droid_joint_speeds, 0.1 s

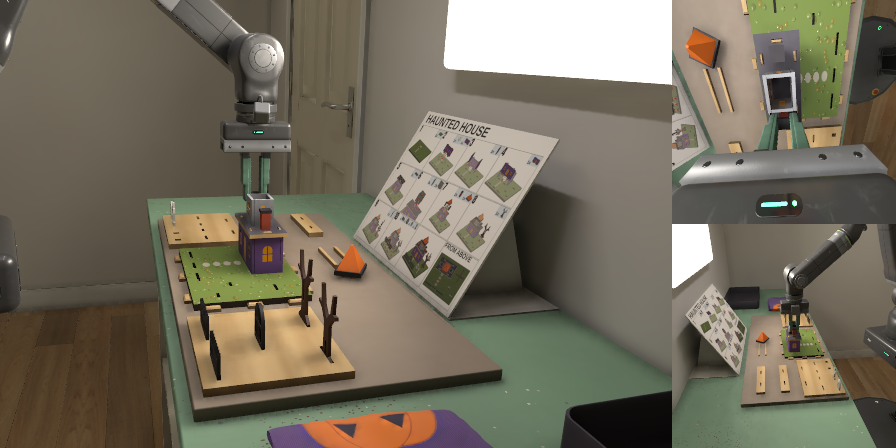R joints 3 39 90 0 51 97, 539 -94 134, 0 0 -100, -99 17 0, 16. Torso joints 477. Base. Camera 165 -1072 366, 46 85 -26, 88 -47 4

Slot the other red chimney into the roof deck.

[-0.01, 0.02, 0.04, 0.00, -0.06, 0.01, 1.00, 0.000, 0.000, 0.000, 0.00]
